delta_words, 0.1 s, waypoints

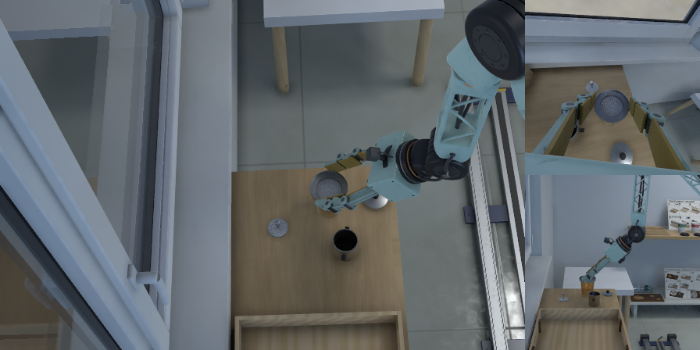R 33 1754 892, -67 72 18, 26 0 97, 84. Camera 1870, -6 88 46, 100 7 0

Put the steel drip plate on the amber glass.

R down 1 ccw 1 open 20
